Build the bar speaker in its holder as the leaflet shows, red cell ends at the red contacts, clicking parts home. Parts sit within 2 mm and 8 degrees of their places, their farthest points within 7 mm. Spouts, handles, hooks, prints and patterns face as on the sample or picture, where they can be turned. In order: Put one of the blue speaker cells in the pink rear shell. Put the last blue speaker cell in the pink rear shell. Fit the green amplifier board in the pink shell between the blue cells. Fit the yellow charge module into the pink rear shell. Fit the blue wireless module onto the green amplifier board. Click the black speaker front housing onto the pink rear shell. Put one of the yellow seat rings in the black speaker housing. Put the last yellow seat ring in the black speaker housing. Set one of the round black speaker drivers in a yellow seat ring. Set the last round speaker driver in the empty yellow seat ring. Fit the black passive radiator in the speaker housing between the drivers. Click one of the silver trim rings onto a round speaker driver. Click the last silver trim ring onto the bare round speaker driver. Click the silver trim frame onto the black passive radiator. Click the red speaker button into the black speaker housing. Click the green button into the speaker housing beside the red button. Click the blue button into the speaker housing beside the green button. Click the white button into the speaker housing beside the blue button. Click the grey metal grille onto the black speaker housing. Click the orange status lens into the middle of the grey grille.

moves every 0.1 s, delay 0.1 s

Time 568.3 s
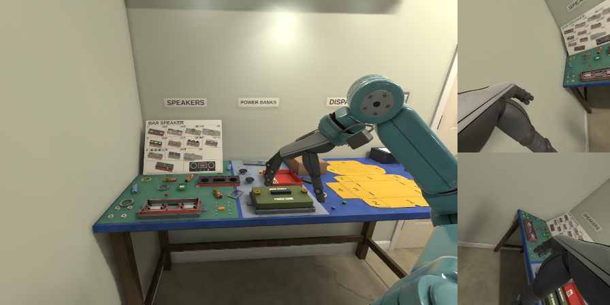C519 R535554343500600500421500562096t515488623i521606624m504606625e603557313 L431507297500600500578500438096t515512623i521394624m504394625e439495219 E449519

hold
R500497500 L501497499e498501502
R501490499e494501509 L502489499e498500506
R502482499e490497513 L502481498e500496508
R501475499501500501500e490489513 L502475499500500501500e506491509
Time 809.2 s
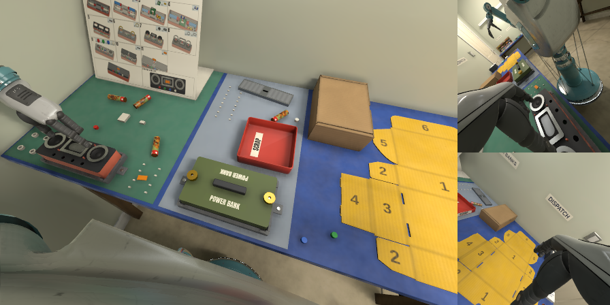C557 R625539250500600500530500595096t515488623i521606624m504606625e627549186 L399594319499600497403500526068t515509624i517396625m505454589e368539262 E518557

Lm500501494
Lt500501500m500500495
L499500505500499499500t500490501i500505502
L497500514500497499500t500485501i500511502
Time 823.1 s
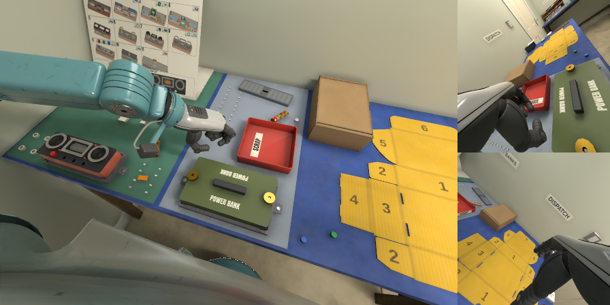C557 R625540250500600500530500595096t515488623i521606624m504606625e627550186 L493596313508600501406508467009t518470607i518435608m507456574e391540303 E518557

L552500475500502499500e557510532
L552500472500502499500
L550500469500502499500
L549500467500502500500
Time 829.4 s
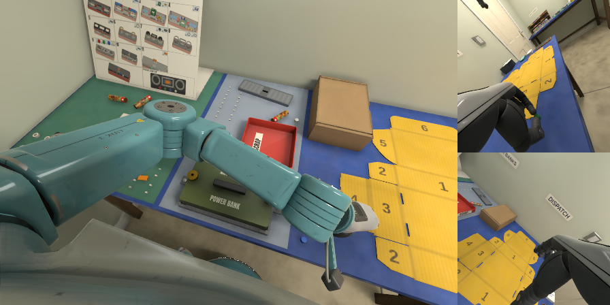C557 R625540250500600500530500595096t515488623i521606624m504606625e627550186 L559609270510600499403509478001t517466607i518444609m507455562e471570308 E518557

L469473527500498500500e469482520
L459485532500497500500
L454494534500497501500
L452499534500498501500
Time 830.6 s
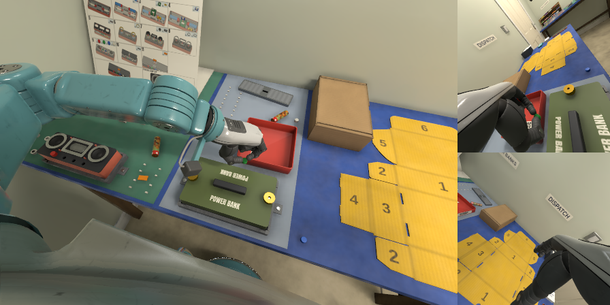C557 R625540250500600500530500595096t515488623i521606624m504606625e627550186 L506597307510599500405509469001t517466607i518444608m507455562e406555311 E518557

L445501520500497501500
L444501518500497500500
L444500515500497500500
L443500512
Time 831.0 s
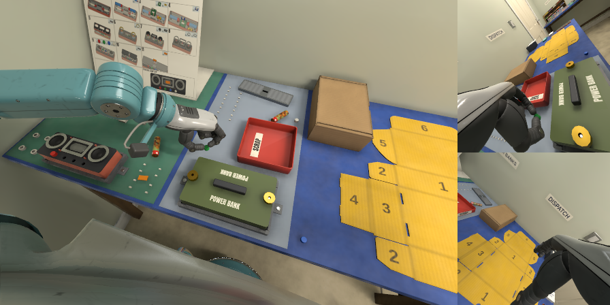C557 R625540250500600500530500595096t515488623i521606624m504606625e627550186 L483597316510599500407510465001t517466607i518444608m507455562e384547295 E518557

L442501509500498501500
L442501506500497501500
L441500503500497500500
L441500500500498500500e486480453
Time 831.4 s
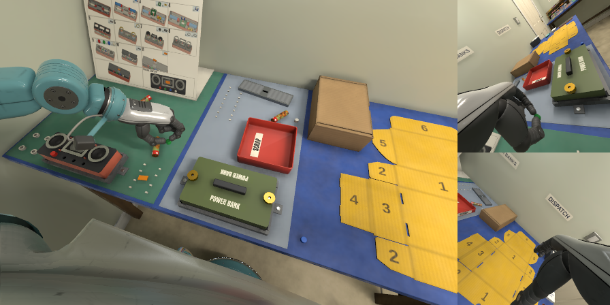C557 R625540250500600500530500595096t515488623i521606624m504606625e627550186 L459597319510600501408509461001t517466607i518444608m507455562e371537274 E518557

L442500498500498501500e490486455
L442500496500498501500e494490458
L442500496500498500500e496492460
L442500496500498500500e498496465
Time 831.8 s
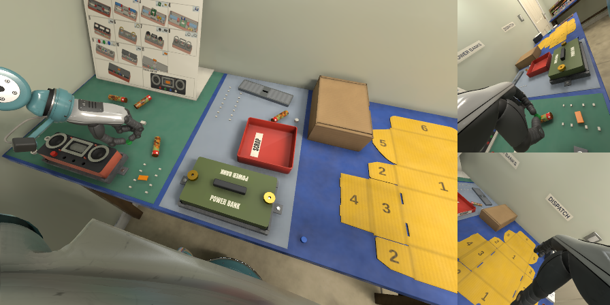C557 R625540250500600500530500595096t515488623i521606624m504606625e627550186 L434597318509600502410509458001t517466607i518444608m507455562e367530255 E518557

L443501495500498500500
L444501495500498501500
L449502495
L456503495500499501500
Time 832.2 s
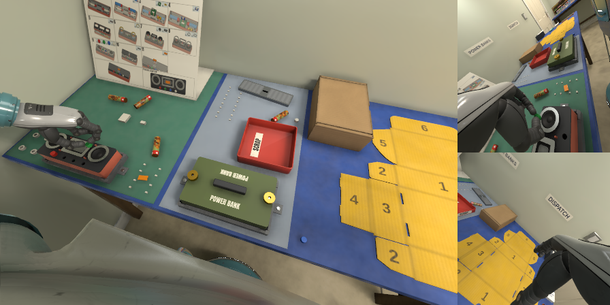C557 R625540250500600500530500595096t515488623i521606624m504606625e627550186 L410597316510599502411510455001t517466607i518444608m507455562e367529242 E518557

L465507495500498500500
L474510494
L484511494
L493510495
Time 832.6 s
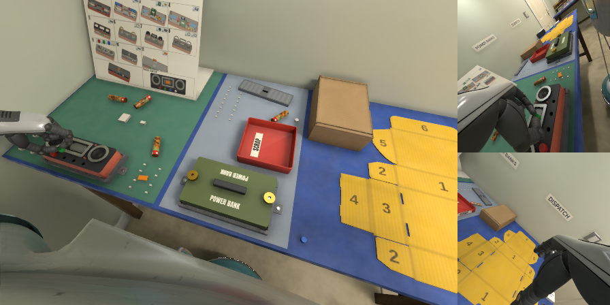C557 R625540250500600500530500595096t515488623i521606624m504606625e627550186 L394600314510599503412510453001t517466607i518444608m507455562e367531238 E518557

L498507497
hold
hold
hold
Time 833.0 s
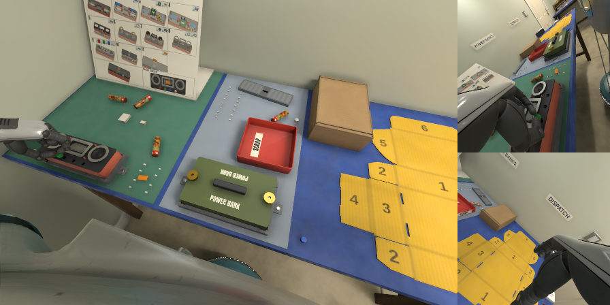C557 R625540250500600500530500595096t515488623i521606624m504606625e627550186 L392603312510599503412510453001t517466607i518444608m507455562e367531237 E518557

Li502509495
hold
hold
L501503501
L501506501501500500500
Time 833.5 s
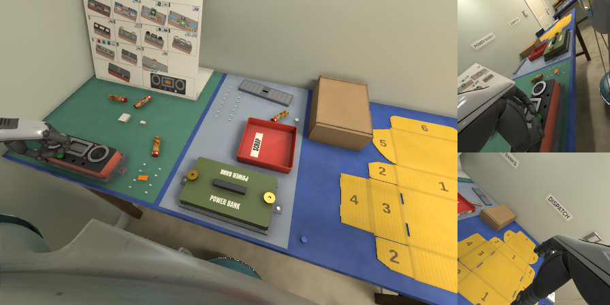C557 R625540250500600500530500595096t515488623i521606624m504606625e627550186 L392603312510600503412510453001t517466607i519444609m507455562e367531237 E518557

L500506501
L499504500
L500504500
L500504500
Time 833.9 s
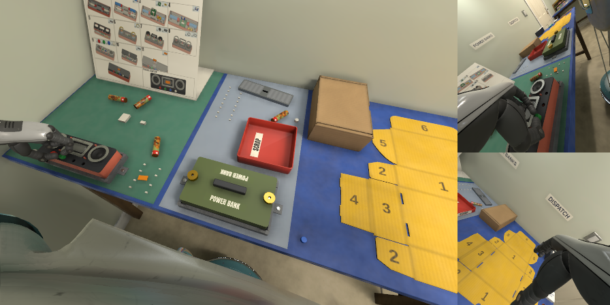C557 R625540250500600500530500595096t515488623i521606624m504606625e627550186 L392605313510599504412510453001t517466607i519444609m507455562e367532238 E518557

hold
hold
L500504500t502487493i502513491m500500501
L500505500499500501500t503480488i504519486m500500502
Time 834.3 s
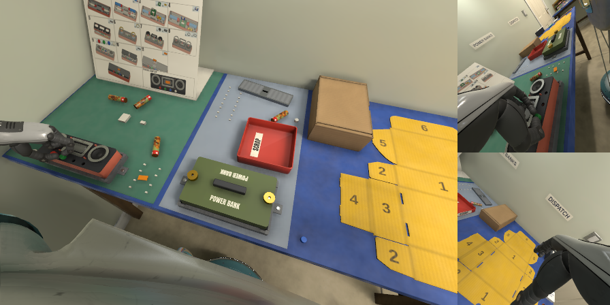C557 R625540250500600500530500595096t515488623i521606624m504606625e627550186 L392605313510599504412510453001t517466607i519444609m507455562e367532238 E518557

L500507500t503478487i504520485m500500501
L500509500
L500510500m500500499
L500511500
